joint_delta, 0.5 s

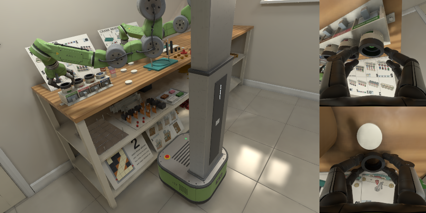R joints -14 37 24 39 143 108 70, 686 -63 871, 19 0 -98, 2 100 0, 40, tips 18 -27 146, 18 29 148, -18 30 147, -18 -28 148. L joints 53 6 64 40 81 -129 -112, 495 521 959, 49 -27 -83, 44 90 -4, 55, tips 18 32 145, 18 -39 148, -18 -44 147, -18 44 147. Torso joints 703. Base. Camera -536 843 1333, 59 -61 -53, -75 -66 -9

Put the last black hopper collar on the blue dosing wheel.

R500499514503489522489485t499514495i500482496m500483495r500516496 L498504528488519474530506t500506501i500500499m500506500r500496500 B500500500
